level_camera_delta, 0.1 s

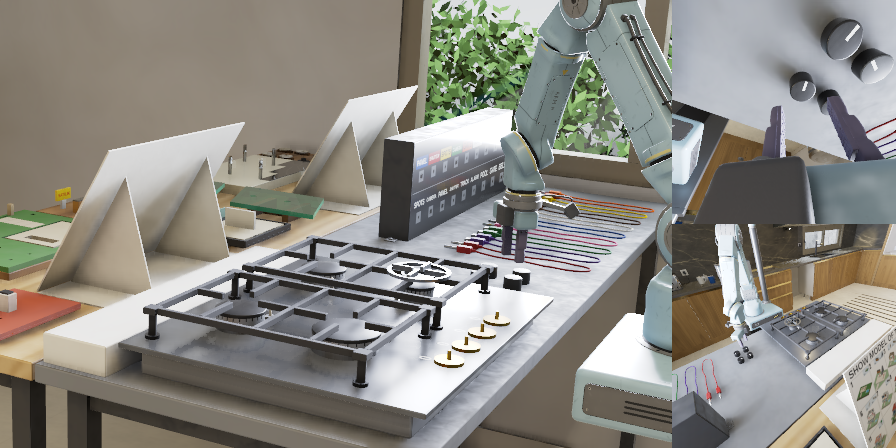R 358 513 1966, 1 100 0, -30 1 96, 44. Base. Camera 585, 1 23 97, 100 -5 0

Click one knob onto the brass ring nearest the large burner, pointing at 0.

R501514505500497501500 B500500500
